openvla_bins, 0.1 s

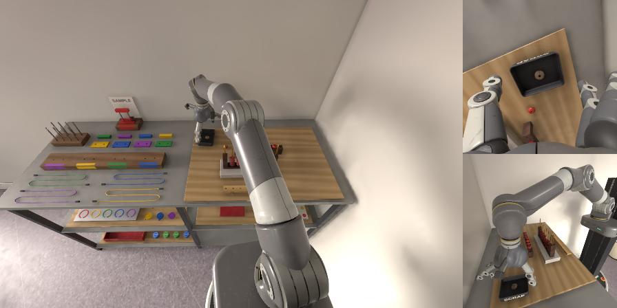R -147 -138 1024, -4 58 82, 40 -74 54, 152, tips 0 -89 177, 30 125 157, 0 89 179, -30 125 157. Base. Camera 774, 0 -65 -76

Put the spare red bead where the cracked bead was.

128 128 128 128 128 128 255 128 130 128 128 128 128 128 126 128 128 128 128 128 128 128
